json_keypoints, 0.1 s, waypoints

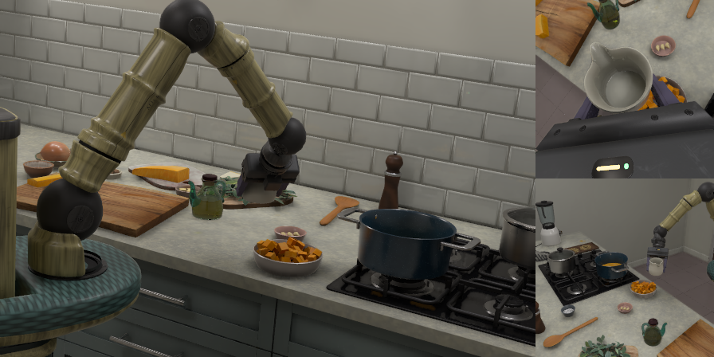R 547 120 1071, 22 67 -71, 95 -31 0, 77. Camera -531 -1431 1595, 56 79 -25, 83 -56 9
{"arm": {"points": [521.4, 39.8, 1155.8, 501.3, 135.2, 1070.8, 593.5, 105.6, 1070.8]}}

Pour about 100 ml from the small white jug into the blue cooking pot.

{"arm": {"points": [486.1, 99.6, 1126.3, 467.6, 193.0, 1041.3, 551.2, 169.1, 1041.3]}}
